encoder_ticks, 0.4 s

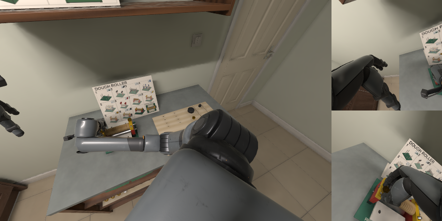R joints 26 13 -35 91 -10 -90 71, 611 -112 146, 3 2 -100, 85 -52 2, 15, tips 16 32 123, 25 65 124, 6 63 124, -13 42 57. L joints 92 57 -67 92 -107 79 -124, 604 58 431, 0 0 -100, -100 0 0, 96, tips 17 13 122, 29 -106 123, 6 -107 125, -18 -107 121. Torso joints 756. Base. Head -53 47. Camera 98 -64 710, 41 -54 -73, -80 -61 0
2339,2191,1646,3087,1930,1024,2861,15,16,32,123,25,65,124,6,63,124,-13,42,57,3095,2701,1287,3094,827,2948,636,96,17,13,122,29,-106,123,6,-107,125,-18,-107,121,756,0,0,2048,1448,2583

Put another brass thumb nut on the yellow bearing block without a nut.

2330,2191,1641,3076,1924,1041,2869,0,19,56,114,24,50,120,6,52,119,-13,41,58,3095,2701,1287,3095,827,2948,637,96,17,13,122,29,-106,123,6,-107,125,-18,-107,121,756,0,0,2048,1448,2583
